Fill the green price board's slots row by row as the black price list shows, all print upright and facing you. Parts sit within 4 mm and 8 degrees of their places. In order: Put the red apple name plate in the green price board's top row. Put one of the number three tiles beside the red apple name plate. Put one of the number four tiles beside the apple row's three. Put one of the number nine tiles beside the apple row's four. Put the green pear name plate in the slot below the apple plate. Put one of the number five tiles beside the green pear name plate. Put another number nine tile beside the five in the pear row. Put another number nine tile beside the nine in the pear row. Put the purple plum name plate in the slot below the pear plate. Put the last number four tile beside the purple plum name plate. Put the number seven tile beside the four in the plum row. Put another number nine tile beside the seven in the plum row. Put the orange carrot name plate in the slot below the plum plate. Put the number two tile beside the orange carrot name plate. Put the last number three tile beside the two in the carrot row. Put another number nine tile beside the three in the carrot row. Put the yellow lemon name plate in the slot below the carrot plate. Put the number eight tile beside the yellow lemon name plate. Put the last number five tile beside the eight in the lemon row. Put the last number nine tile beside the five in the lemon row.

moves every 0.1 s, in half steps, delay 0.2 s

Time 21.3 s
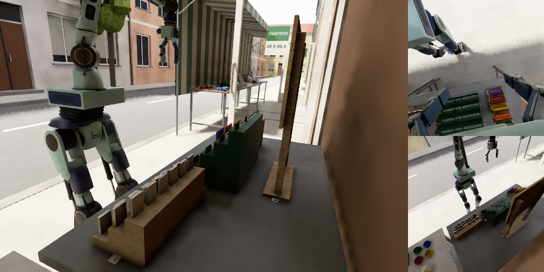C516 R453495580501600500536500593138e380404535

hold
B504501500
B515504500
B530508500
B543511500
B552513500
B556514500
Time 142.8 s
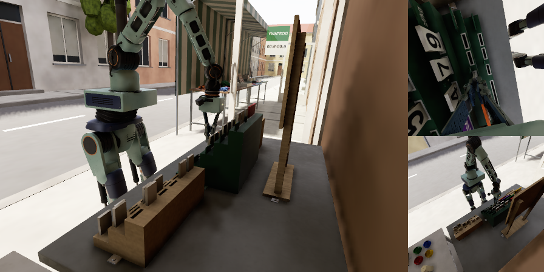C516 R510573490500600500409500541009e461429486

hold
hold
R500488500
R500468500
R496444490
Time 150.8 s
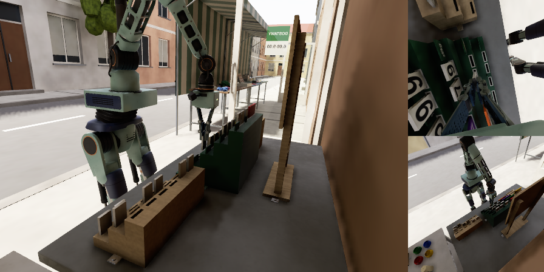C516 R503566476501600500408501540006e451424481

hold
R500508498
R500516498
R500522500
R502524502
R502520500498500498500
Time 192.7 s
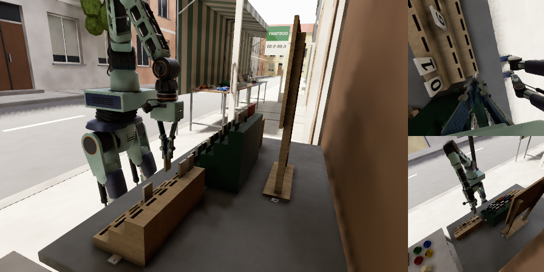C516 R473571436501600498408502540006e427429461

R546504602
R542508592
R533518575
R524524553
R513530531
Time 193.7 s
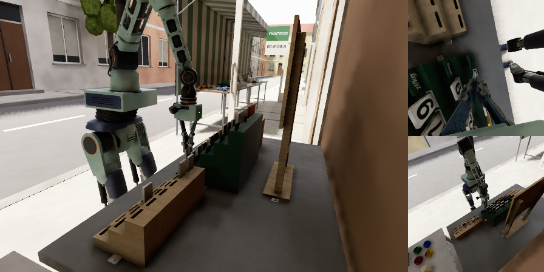C516 R487578469501600499408501540006e450428475

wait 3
R502508500
R502516500
R502522500
R500522500
R500520500
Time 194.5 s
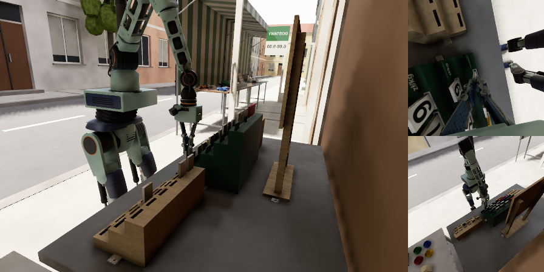C516 R487580469501600499408501540006e452430474

R500518500
R500516500
R500512500
hold
hold
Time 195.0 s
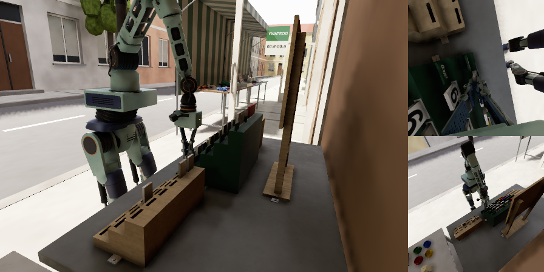C516 R487585469501600499408501540006e456433474

R500504498500500500518
hold
hold
hold
hold
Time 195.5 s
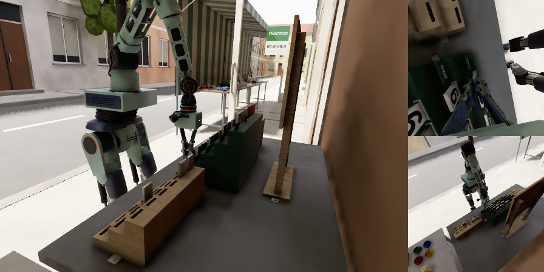C516 R487586469501600499408501540012e456433474

hold
R500488500
R500468500
R496444502
R490422506
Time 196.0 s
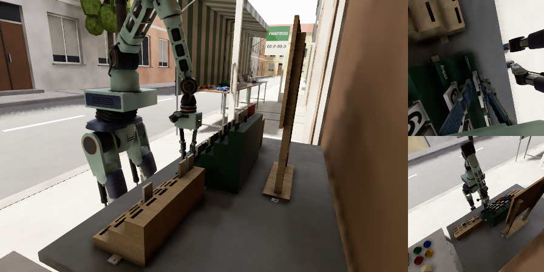C516 R487585469501600499408501540024e455433474

R469416515
R441428528
R422442535
R421450535
R431460531502500502500
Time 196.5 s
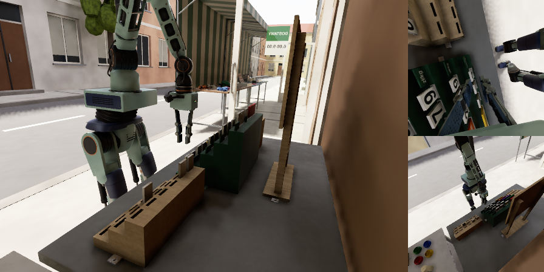C516 R478565473502600499408502540024e435415484

R445470524
R461478516
R478486511
R488494506
hold
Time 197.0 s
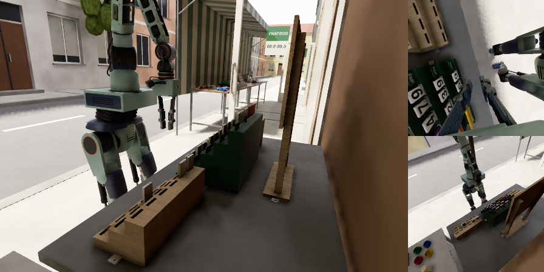C516 R463555479501600499408502540024e422408495

hold
hold
hold
hold
hold
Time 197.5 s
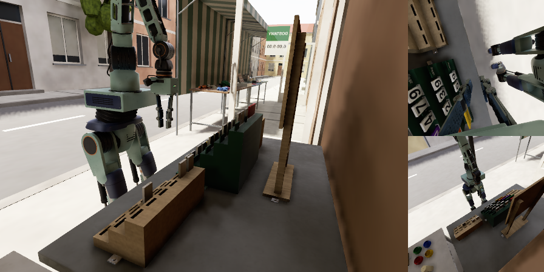C516 R462555480501600499408501540024e422407495

hold
hold
hold
hold
hold
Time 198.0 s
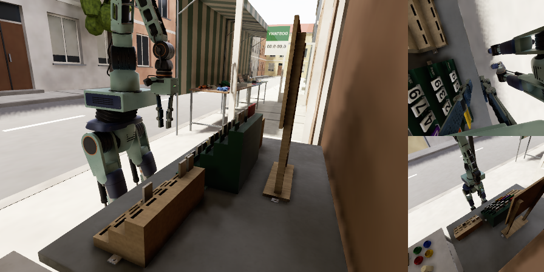C516 R462555480501600499408501540024e422407495

hold
hold
hold
hold
hold
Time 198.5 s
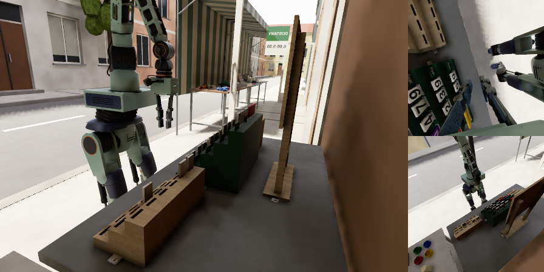C516 R462555480501600499408501540024e422407495

done
